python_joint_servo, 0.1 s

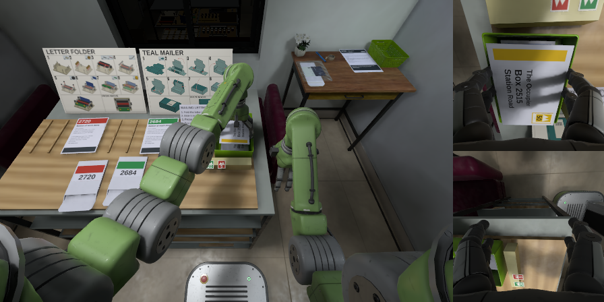R joints -1 -25 72 75 70 -159 -109, 457 -190 107, 8 0 -100, -100 0 -8, 126, tips 18 -74 146, 18 74 146, -18 74 146, -18 -74 146. L joints -23 49 33 11 40 -118 -31, 631 -35 104, -4 1 -100, 5 100 1, 115, tips 18 67 147, 18 -64 147, -18 -64 147, -18 66 147. Torso joints 735. Base. Head 0 55. Camera 106 -1 721, 57 0 -82, 0 -100 0
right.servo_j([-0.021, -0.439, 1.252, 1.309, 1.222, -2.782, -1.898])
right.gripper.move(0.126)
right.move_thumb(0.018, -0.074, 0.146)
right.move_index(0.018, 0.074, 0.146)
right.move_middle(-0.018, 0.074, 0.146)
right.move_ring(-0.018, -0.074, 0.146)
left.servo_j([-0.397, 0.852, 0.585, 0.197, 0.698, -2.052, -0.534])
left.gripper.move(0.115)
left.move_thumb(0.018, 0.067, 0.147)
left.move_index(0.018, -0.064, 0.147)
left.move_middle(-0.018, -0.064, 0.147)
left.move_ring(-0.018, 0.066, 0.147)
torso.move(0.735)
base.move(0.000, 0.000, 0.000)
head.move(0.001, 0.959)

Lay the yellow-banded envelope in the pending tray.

right.servo_j([-0.021, -0.443, 1.267, 1.300, 1.228, -2.789, -1.892])
right.move_ring(-0.018, -0.074, 0.147)
left.servo_j([-0.398, 0.851, 0.534, 0.229, 0.682, -2.024, -0.550])
left.gripper.move(0.099)
left.move_thumb(0.018, 0.052, 0.150)
left.move_index(0.018, -0.044, 0.149)
left.move_middle(-0.018, -0.036, 0.150)
left.move_ring(-0.018, 0.041, 0.150)
torso.move(0.733)
